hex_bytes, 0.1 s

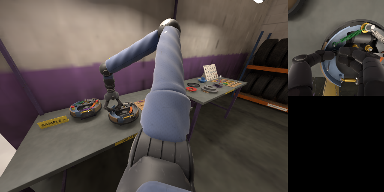R -256 482 676, -1 100 0, 86 1 51, 10, tips 0 -16 155, 15 17 160, -15 16 160. Base. Head -76 27. Camera 577, 0 46 89, 100 0 0

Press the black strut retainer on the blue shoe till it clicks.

7FF7FA81C800800800EA0800800800800800800800800800800800800800800
